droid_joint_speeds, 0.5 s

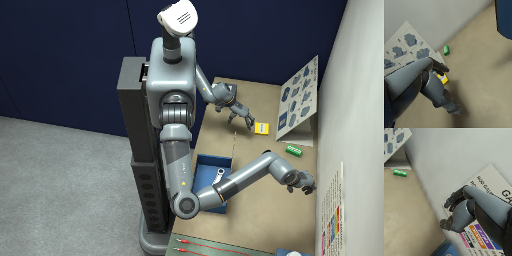R joints 2 57 -12 120 49 -62 11, 529 -299 1105, 0 0 -100, 93 38 0, 32, tips 17 23 123, 26 71 125, 6 71 125, -15 71 121. L joints -15 58 -51 117 -18 -37 67, 345 199 903, 1 -1 -100, -97 24 -1, 94, tips 17 8 123, 29 -102 125, 6 -102 125, -13 -40 67. Torso joints 878. Base. Camera 177 -1084 2406, -4 64 -77, 100 3 -2

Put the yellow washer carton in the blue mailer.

[0.00, 0.00, 0.00, 0.00, 0.00, 0.00, 0.00, 0.67, 0.000, 0.000, 0.000, 0.000, 0.000, 0.000, 0.000, 0.000, 0.000, 0.000, 0.000, 0.000, 0.55, -0.17, -0.01, -0.53, 0.51, 0.04, -0.11, 0.02, 0.000, 0.000, 0.000, 0.000, 0.000, 0.000, 0.000, 0.000, 0.000, 0.000, 0.000, 0.000, 0.001, 0.000, 0.000, 0.000]
